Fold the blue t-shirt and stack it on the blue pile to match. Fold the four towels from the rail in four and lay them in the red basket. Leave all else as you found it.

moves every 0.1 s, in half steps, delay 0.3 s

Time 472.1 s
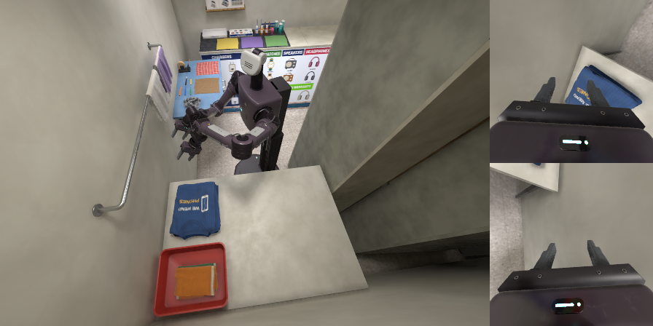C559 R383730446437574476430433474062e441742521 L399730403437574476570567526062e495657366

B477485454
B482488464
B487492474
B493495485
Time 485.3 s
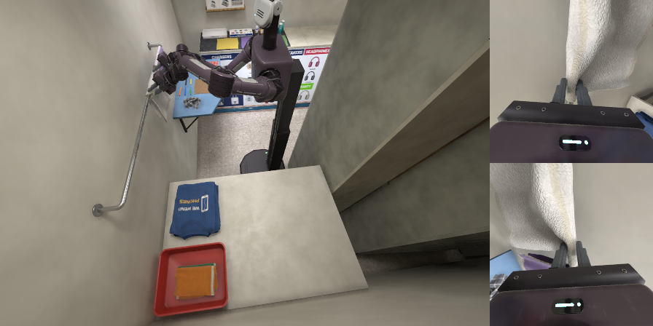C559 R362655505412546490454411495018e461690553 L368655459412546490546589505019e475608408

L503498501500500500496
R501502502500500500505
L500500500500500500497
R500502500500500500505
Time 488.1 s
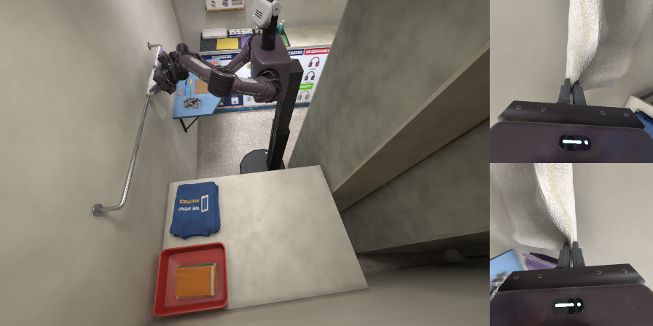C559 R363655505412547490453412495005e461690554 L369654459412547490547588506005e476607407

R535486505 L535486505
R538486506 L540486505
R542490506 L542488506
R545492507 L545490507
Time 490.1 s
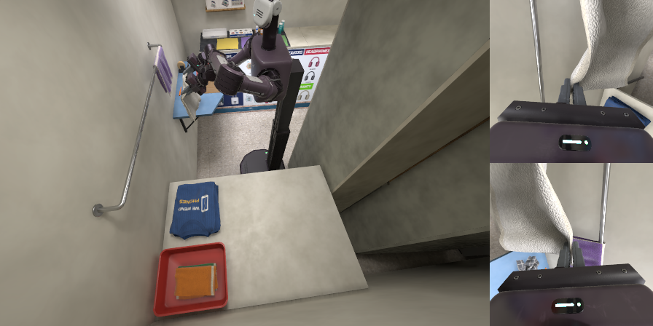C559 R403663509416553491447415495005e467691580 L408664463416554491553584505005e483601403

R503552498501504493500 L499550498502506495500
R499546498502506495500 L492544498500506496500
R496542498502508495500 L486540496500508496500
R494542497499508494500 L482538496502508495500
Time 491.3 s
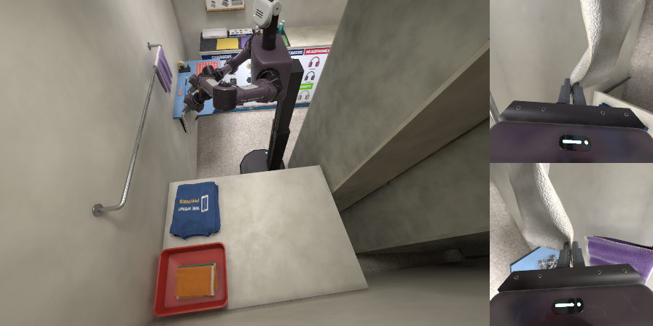C559 R401694508423564501436423501005e472693584 L400694462423564502564577499005e479616397

hold
hold
R503498498 L503498501
R504498500
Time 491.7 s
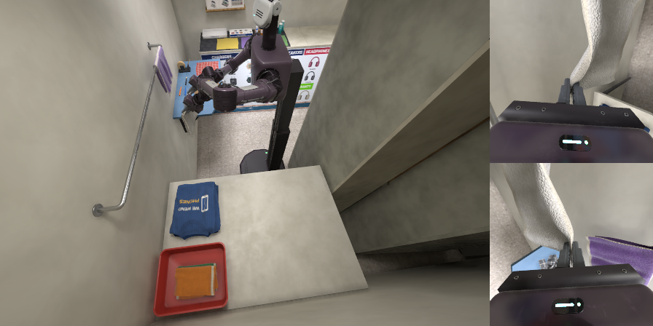C559 R401695508423564502436423502005e471693584 L400695462423564502564577499005e479616397

hold
hold
hold
hold
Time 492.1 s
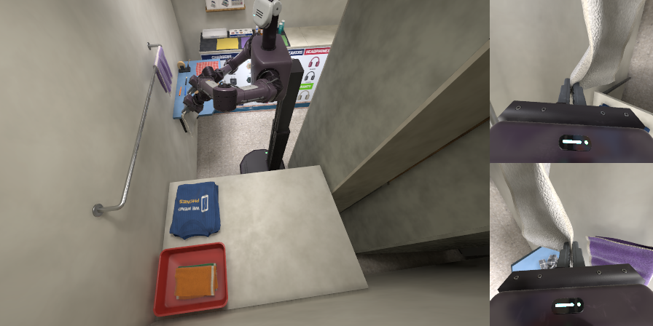C559 R401695508423564502436423502005e471693584 L400695462423564502564577499005e479616397

hold
hold
hold
hold
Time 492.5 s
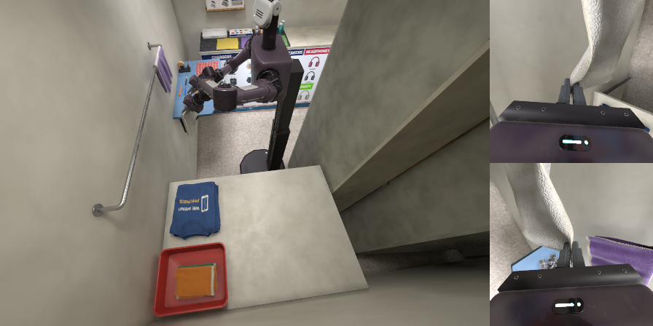C559 R401695508423564502436423502005e471693584 L400694462423564502564577499005e479616397

hold
hold
hold
hold
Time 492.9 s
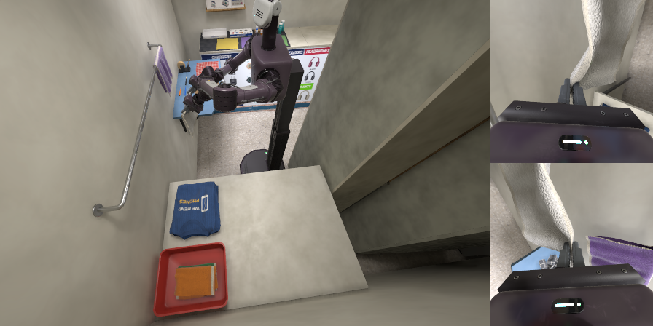C559 R401695508423564502436423502005e471693584 L400695462423564502564577499005e479616397

B500500501
B502500505
B505500510
B507499516
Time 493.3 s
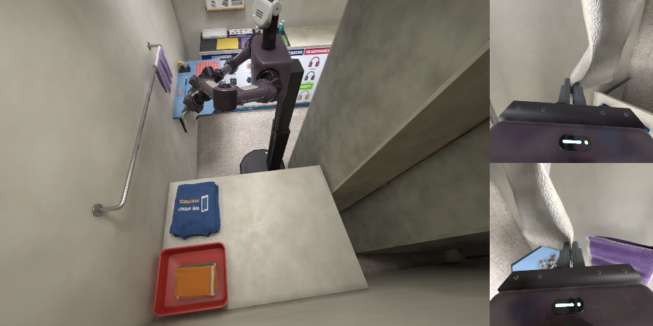C559 R401695508423564502436423502005e471693584 L400695462423564502564577499005e479616397

B509499522
R502500499 B512499528
B515499533
B517499539
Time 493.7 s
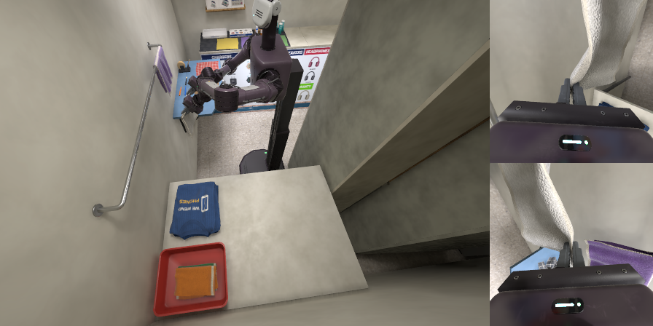C559 R399694504423564500436423500005e467693582 L400694458423564500564577500005e480616395

B518499543
B520499548
B522499553
B525499558
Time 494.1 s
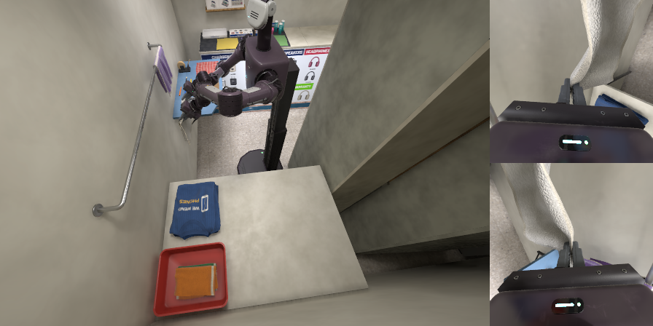C559 R393695489424564492436423493005e453693573 L398695443424564492564577507005e485616389

B526499561
B528500565
B529500569
B531499572
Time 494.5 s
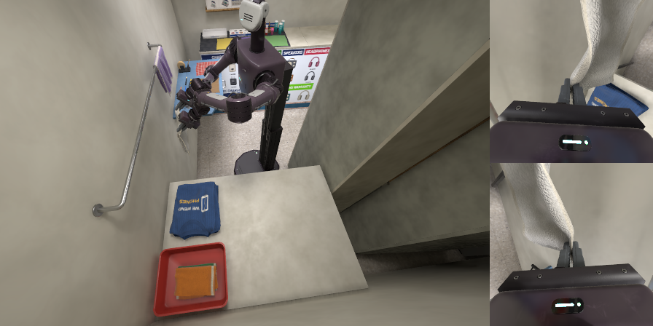C559 R388694464426564480438423483005e433693557 L400694420426564480562577517005e495616380

B532499574
B533499577
B533500579
B534500581
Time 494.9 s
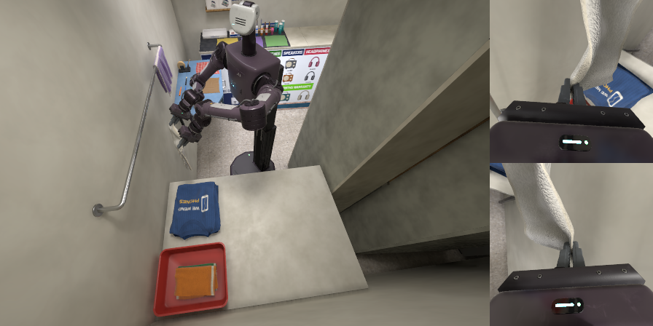C559 R386695435431564467442424472005e411693531 L406695394431564467558577528005e509616371

B535499582
B536499583
B536500584
B535500583
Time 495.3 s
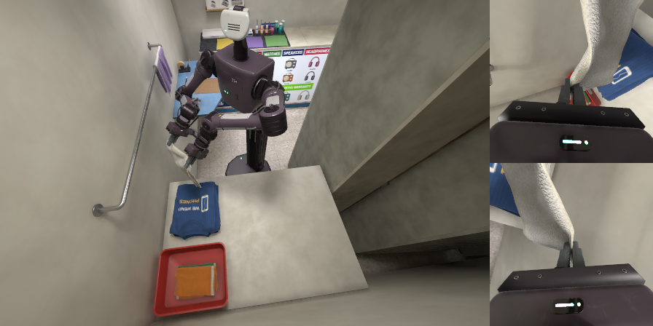C559 R393695393443564449451424458005e393693496 L424695359443564449548577543005e527616365

L504498502 B535499583
B535499583
B535500581
B534500580
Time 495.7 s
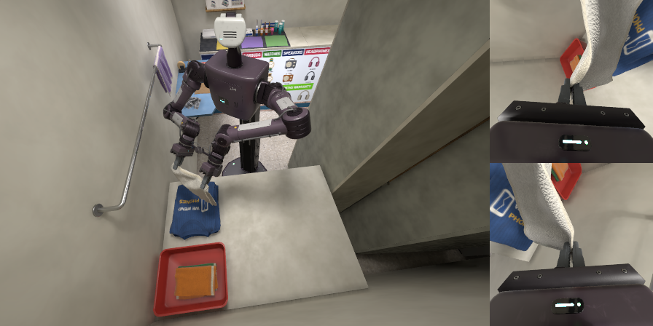C559 R408695360456564438462424448005e384693456 L446695334456564438537577552005e547616363

B533499578
B532499576
B531499573
B530499570
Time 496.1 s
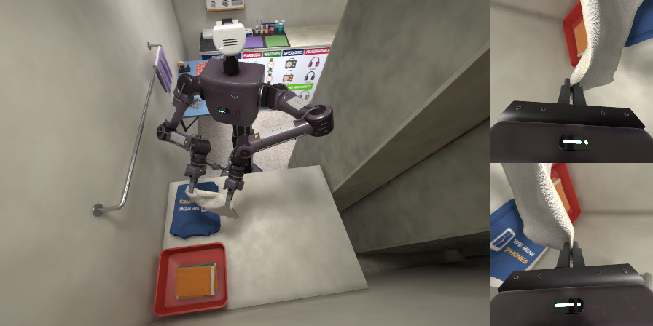C559 R437695325475564428479424439005e385693415 L480694311475564428521577561005e567616367

B529499567
B527499563
B525499559
B523499555
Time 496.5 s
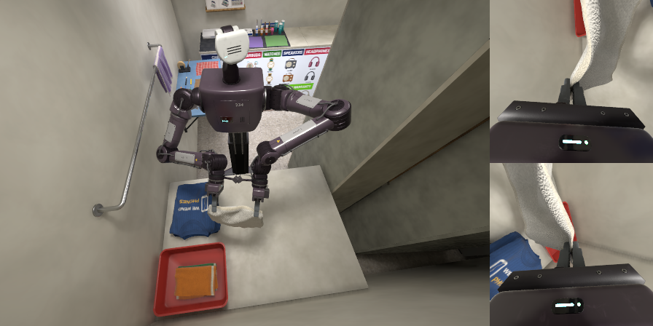C559 R466695304492564424493424436005e395693380 L512695300492564424507577564005e583616374

B521499550
B519499545
B517499541
B515499536
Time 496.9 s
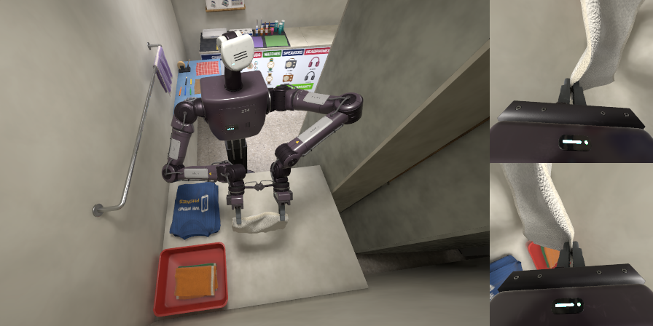C559 R493695292506564424505424436005e409693354 L539695296506564424495577564005e595616382

B513500530
B511500524
B508499519
B505499513
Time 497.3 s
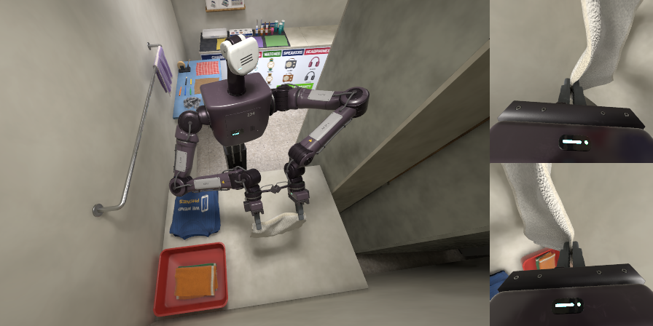C559 R513695287516564425514424437005e422693337 L557695297516564425486577563005e602616390

B503500507
hold
hold
hold
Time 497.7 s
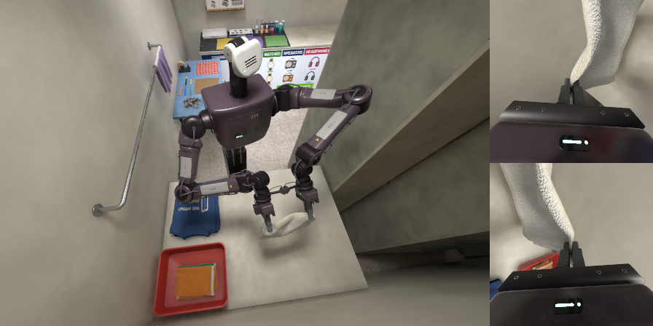C559 R522695285521565426517424438005e428693330 L567695298521564426482577562005e605616393

hold
hold
hold
R499500503 L499500503
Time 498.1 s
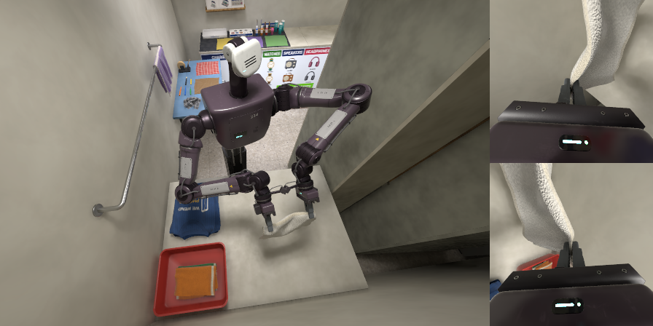C559 R523694286521564426518423438005e429693330 L567694299521564426482577562005e605616393

R498508504e504514502 L498508504e499512498
R498520504e504526502 L498520504e499524498
R499532503e504538502 L498530501e499536498
R498542501e504544502 L498540501e500544496
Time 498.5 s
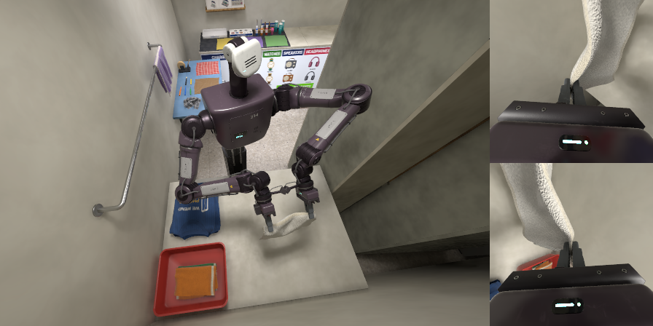C559 R523695285521564426518424438005e429693330 L567695298521564426482577562005e605616393

R498550501e500548504 L499550503e500550496
R499548503e500546504 L499548503e500548496
R498540504e504544502 L499540503e501542497
R498538504e504544502 L498538504e499542498
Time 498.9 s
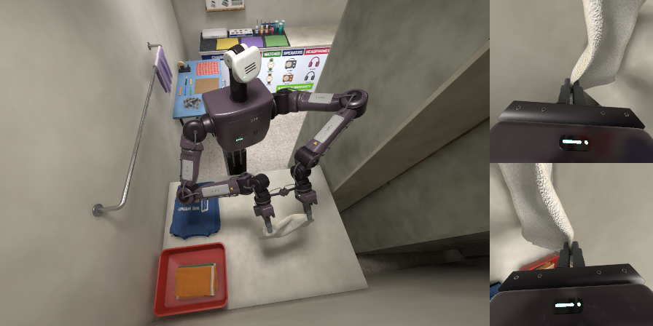C559 R523702286521564426518424438005e429700330 L567702299521564426482577562005e605624393

R499538503e504544502 L498538504e499542498
R499540503e504544502 L499540503e499542498
R498538501e504544502 L498540501e499544498
R498538501e504544502 L498538501e499544498
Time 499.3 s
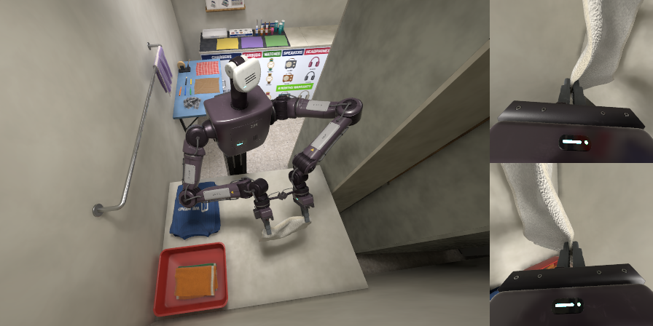C559 R523711286521564426518424438005e428709330 L567711299521564426482577562005e605633393

R499538503e504544502 L499536503e499542498
R498536504e504544502 L499536503e499540498
R498536504e504544502 L498538504e499540498
R499538503e504544502 L497538502e498542497
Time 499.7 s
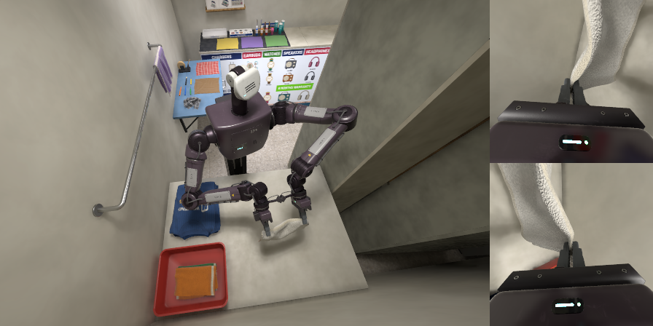C559 R523722285521564426518423438005e428718330 L567721298521564426482577562005e605642393

R499540503e504544502 L498538501e499542498
R498536501e505544502 L499536503e499542498
R498528501e507544501 L499528503e498538501
R499516503e508532502 L498516501e498526501
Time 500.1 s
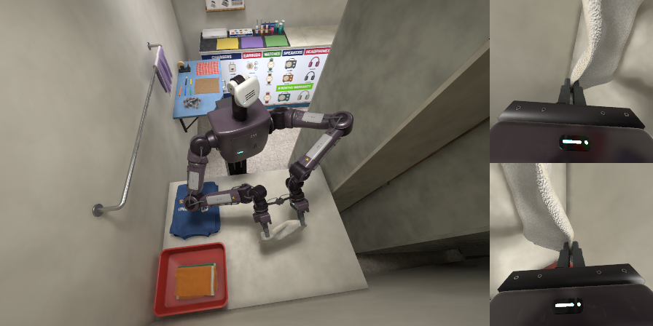C559 R523730286521564426517423438005e428727330 L567730299521564426482577562005e605651393

Re505516502
hold
hold
hold
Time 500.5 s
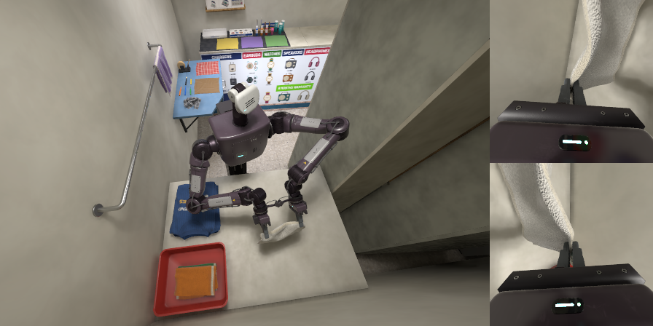C559 R523737285521564426518424438005e429736330 L567737299521564426482577562005e605659393

hold
L499500503
R499500503
hold
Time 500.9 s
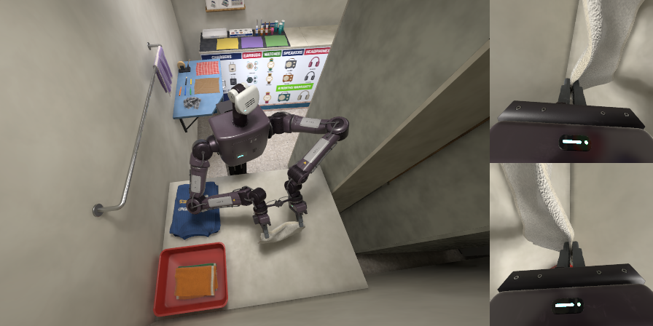C559 R523737286521564426517423438005e429736330 L567737299521564426482577562005e605659393

hold
hold
hold
R488498495500502500500 L490498490500502500500
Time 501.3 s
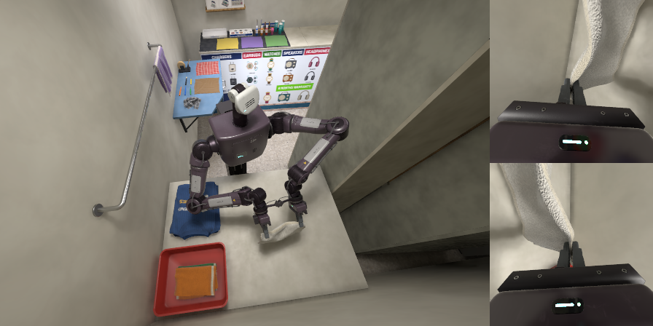C559 R523737286521564426518424438005e429736330 L567737299521564426482577562005e605659393

R477498488500504500500 L480498477500504500500
R468500479500508500500 L470500467500506500500
R459500473500510500500 L462500457500510500500
R454500467498512501500 L457500448500512500500e473502460
R450500464498514501500 L456498442498512501500e469504458
